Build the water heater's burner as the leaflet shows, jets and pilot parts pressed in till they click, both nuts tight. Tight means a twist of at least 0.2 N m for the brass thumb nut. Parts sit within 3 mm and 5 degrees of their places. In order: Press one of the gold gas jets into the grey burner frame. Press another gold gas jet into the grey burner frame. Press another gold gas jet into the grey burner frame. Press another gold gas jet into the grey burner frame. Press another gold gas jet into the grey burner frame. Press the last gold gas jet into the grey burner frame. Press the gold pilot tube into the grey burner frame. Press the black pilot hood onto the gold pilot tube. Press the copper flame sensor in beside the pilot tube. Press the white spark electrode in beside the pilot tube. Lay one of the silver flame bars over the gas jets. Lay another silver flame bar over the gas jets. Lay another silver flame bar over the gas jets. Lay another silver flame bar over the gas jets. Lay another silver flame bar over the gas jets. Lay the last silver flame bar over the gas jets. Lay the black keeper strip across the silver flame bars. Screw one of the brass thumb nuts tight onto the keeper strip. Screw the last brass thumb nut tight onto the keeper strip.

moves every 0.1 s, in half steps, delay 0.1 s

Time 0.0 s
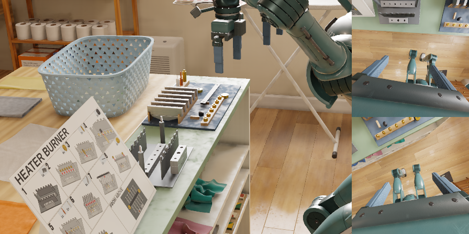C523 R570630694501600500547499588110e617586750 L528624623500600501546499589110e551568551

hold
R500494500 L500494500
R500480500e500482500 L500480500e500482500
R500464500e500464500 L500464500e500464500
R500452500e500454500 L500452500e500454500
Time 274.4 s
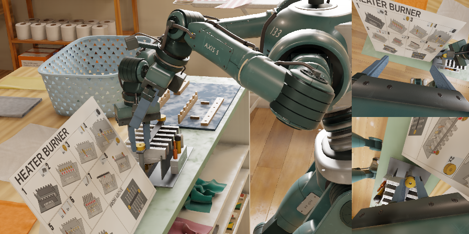C523 R468671597500600499402500478025e508612660 L475620536455588511524500597110e546590473

R501500502501618497500
R501500502501616497500
R501500502501616497500e499496496
R501500502499618498500
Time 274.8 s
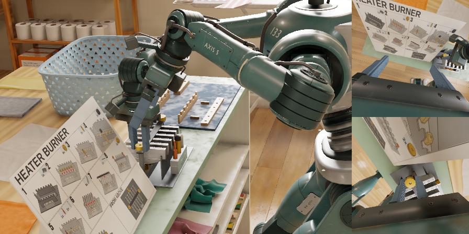C523 R468671597500600500418500557025e508612660 L475620536455588511524500597110e546590473

R501500502499618498500
R501500502499616498500
R499500503499616498500
R499500503499616498500e501500502
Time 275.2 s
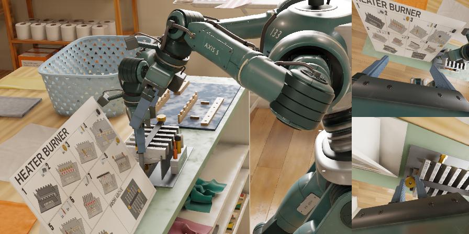C523 R468671597500600500488500599025e508612660 L475620536455588511524500597110e546590473

R499500503499618498500
R499500503501616497500
R499500503501616497500e499498498
R501500502502618499500
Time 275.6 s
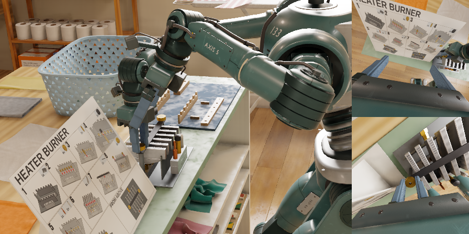C523 R468671597501600500565500576025e508613660 L475620536454588511524500597110e546589473

R501500502502618499500
R501500502499610498500
R501500502500570500500
R500500500500528500500
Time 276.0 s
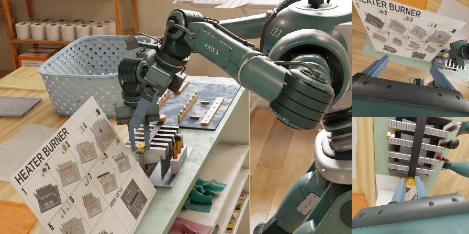C523 R468671597501600500600499504025e508613660 L475620536455588511524500597110e546590473

hold
hold
R500500500500454500510e500494500
R500500500500408500508
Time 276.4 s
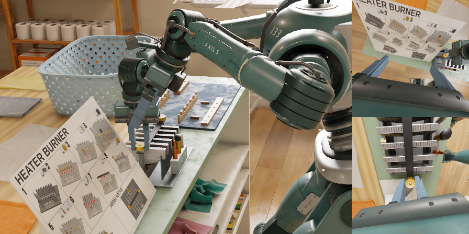C523 R468671597500600500600499492024e508614660 L475620536454588511524500597110e546589473

R500500500501384502500
R500500500501382502500e500494500
R500500500501384502500
R500500500500384500500
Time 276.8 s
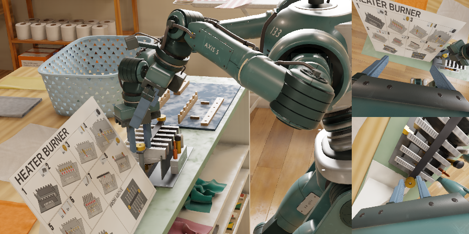C523 R468671597501600500586500552032e508613660 L475620536454588511524500597110e546590473

R502500499498384501500
R500500500498384501500e501496504
R500500500501384502500
R500500500501384502500
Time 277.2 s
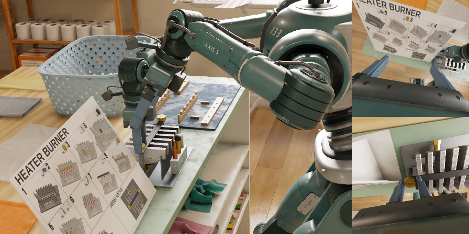C523 R468671597501600499509500600032e508612660 L475620536455588511524500597110e546589473

R500500500501382502500
R498500501500384500500e500492500
R500500500500384500500
R500500500499384503500
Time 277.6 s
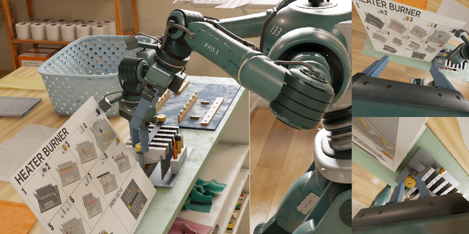C523 R468671597500600500440500580032e508612660 L475620536455588511524500597110e546589473

R500498500499384503500
R500500500501384502500e499496496
R499500498501384502500
R500500500500384500500
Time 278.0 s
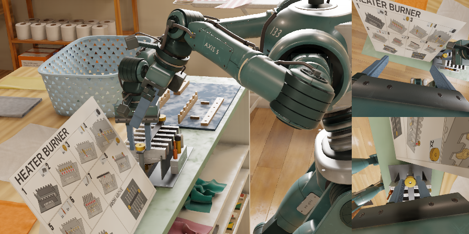C523 R468671597501600500400501499032e508611660 L475620536454588511524500597110e546589473

R500500500500384500500
R500500500499384503500e497494499
R500500500499384503500
R500500500501392502500
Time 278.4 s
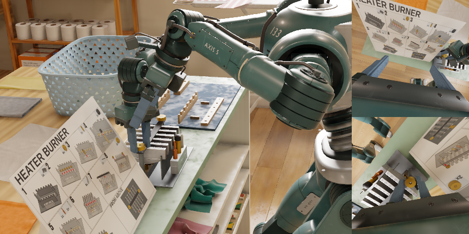C523 R468671597501600500434500425032e508611660 L475620536455588511524500597110e546590473

R500500500500430500500
R500500500500472500500
hold
hold
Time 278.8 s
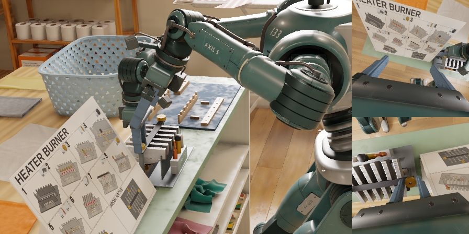C523 R468671597501600500480500402032e508611660 L475620536454588511524500597110e546590473

R500500500500548500468
R500500500499594498500e501498502
R500500500499614498500
R501500502501616497500
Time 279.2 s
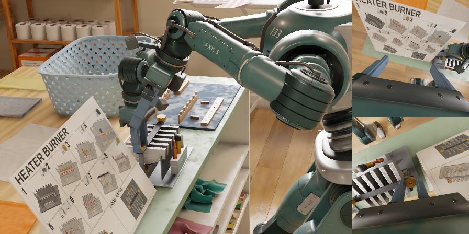C523 R468671597501600500450500413026e508611660 L475620536454588511524500597110e546590473

R501500502501616497500e500498500
R501500502501616497500
R501500502502616499500
R501500502501616497500
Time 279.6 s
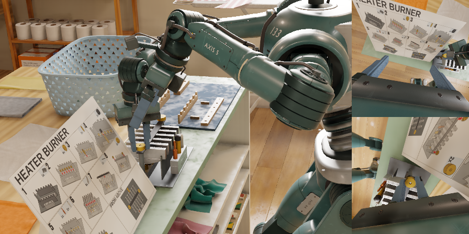C523 R468671597500600499402500478026e508611660 L475620536455588511524500597110e546590473

R501500502501616497500e499496496
R501500502501616497500
R501500502501616497500
R501500502499616498500
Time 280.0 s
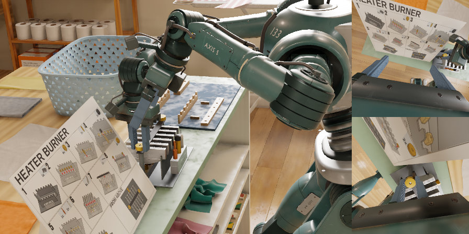C523 R468671597500600500418500558026e508611660 L475620536455588511524500597110e546590473

R501500502499616498500e501502502
R501500502499618498500
R501500502499616496500
R501500502499616496500e501502502
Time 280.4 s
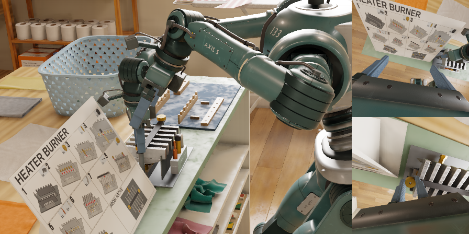C523 R468671597500600500478500597026e508612660 L475620536454588511524500597110e546589473

R501500502499618498500
R501500502500616500500
R501500502499616498500e497498499
R501500502501616497500
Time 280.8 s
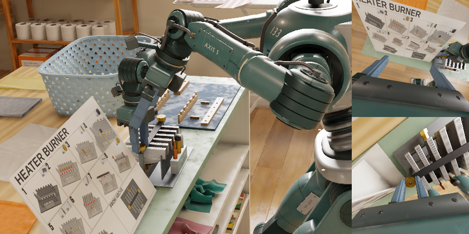C523 R468671597500600500566500576026e508613660 L475620536455588511524500597110e546589473

R501500502501618497500
R501500502501608497500
R501500502499570498500
hold
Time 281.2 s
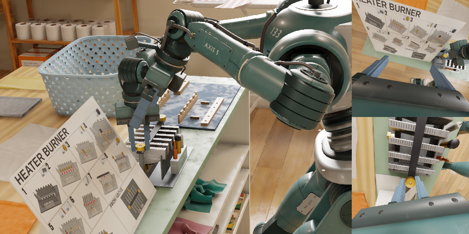C523 R468671597500600500600500505026e508613660 L475620536455588511524500597110e546590473

hold
R501500502502500499500
hold
hold
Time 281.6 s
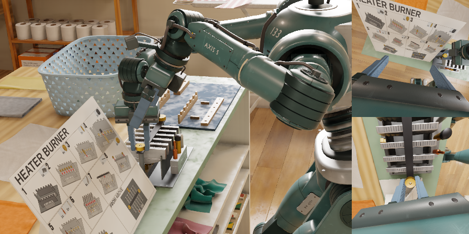C523 R468671597500600500600500492025e508614660 L475620536454588511524500597110e546590473

R501500502500454500510e501494502
R501500502500406500506
R501500502501382502500
R499500498501382502500e499492496
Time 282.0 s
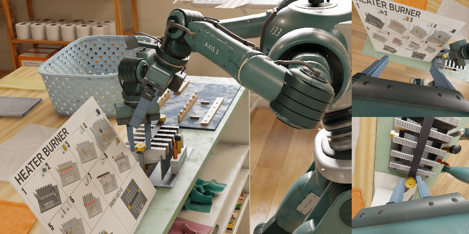C523 R468671597501600500597499522031e508613660 L475620536454588511524500597110e546589473

R499498498501384502500
R500498500500384500500
R500498500498384501500
R500500500498384501500
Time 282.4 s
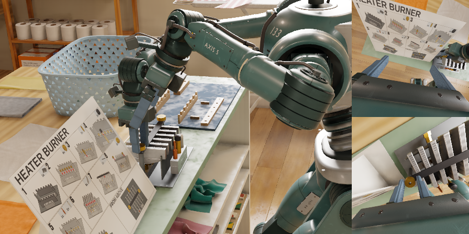C523 R468671597501600500539500592031e508612660 L475620536455588511524500597110e546589473

R500500500501384502500e500494500
R500502500501384502500
R500500500501382502500
R500500500500382500500e499494498
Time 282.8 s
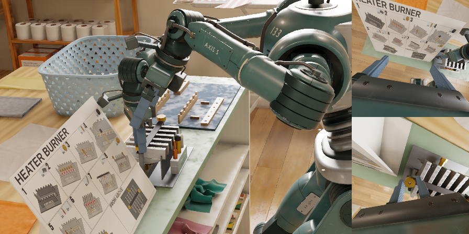C523 R468671597501600500458500591031e508612660 L475620536454588511524500597110e546589473

R500500500500384500500
R499500498499384503500
R500500500499384503500
R500500500501384502500e499494498
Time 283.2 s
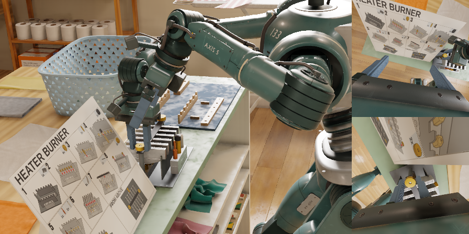C523 R468671597501600500408501539031e508611660 L475620536455588511524500597110e546590473

R500500500500384500500
R500500500500384500500
R500500500499384503500
R500500500499384503500e501498502
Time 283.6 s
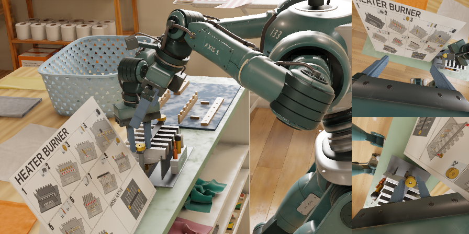C523 R468671597501600500414501450031e508611660 L475620536455588511524500597110e546590473

R500500500501384502500
R500500500501392502500
R500502500500430500500
R498500501500472500500
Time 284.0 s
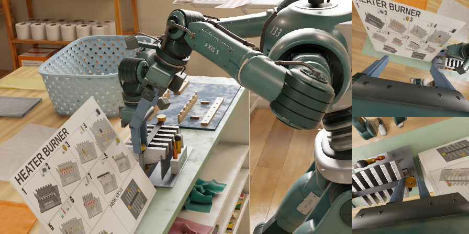C523 R468671597501600500475500403031e508611660 L475620536455588511524500597110e546589473

hold
hold
R500498500500548500468e501494504
R500498500500594500500
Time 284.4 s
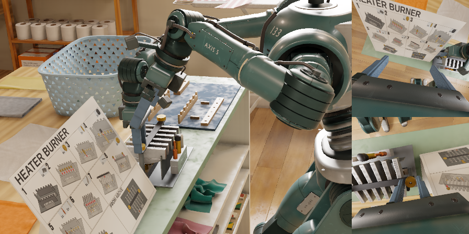C523 R468671597501600500480500402031e508612660 L475620536455588511524500597110e546589473

R500500500499616498500
R501502502499614498500e497500499
R501502502501616497500
R500502500501616497500
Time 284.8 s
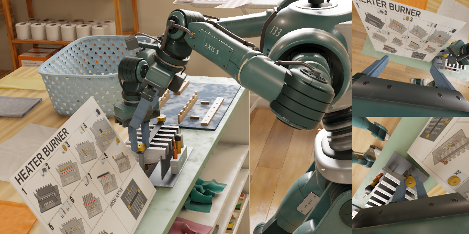C523 R468671597500600500414500449024e508611660 L475620536455588511524500597110e546589473

R500500500501616497500e503500501
R500500500501618497500
R500500500501618497500
R500500500499616498500e501502502
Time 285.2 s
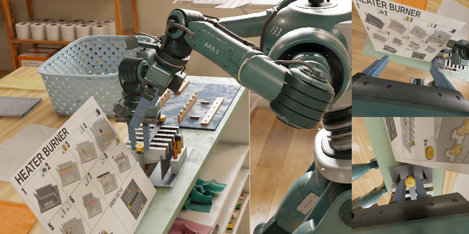C523 R468671597500600500404500530024e508611660 L475620536454588511524500597110e546589473

R500500500499618498500
R500500500499616498500e501500502
R498500501499616498500
R498500501499616496500e500500500
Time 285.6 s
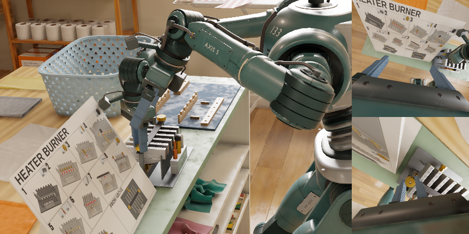C523 R468671597500600500449500586024e508612660 L475620536455588511524500597110e546589473

R498500501499618498500
R499500503499616498500
R499500503499616498500e501502504
R499500503499618498500
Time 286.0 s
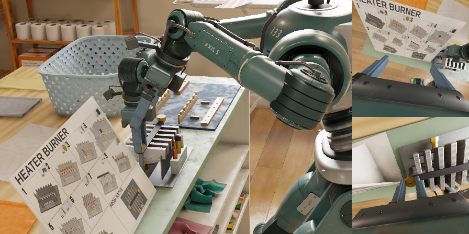C523 R468671597501600500539500592024e508612660 L475620536454588511524500597110e546590473

R499500503500618500500
R499500503501616497500e500500500
R499500503501616497500
R499500503502608499500
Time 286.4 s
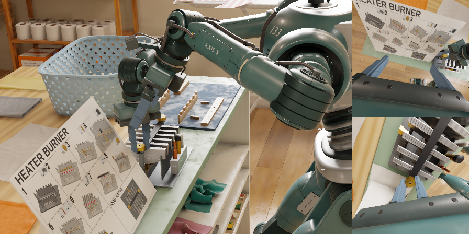C523 R468671597501600500591500542024e508613660 L475620536455588511524500597110e546589473

R499500503502570499500
R501500502502528499500
hold
hold
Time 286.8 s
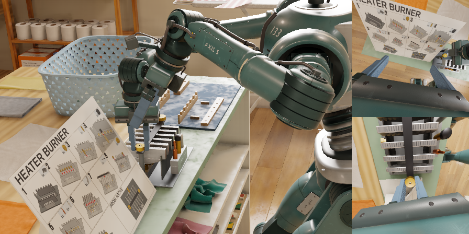C523 R468671597500600500600500492024e508613660 L475620536454588511524500597110e546589473

R501500502500454500510
R501500502500408500508e501494502
R501500502500384500500
R500500500501382502500
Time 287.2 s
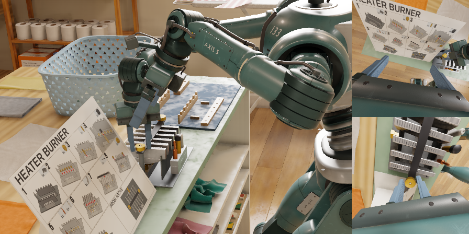C523 R468671597501600499597500523032e508613660 L475620536454588511524500597110e546589473

R500502500501384502500e500498500
R500500500501384502500
R500498500500382500500
R501500497500384500500e499492496
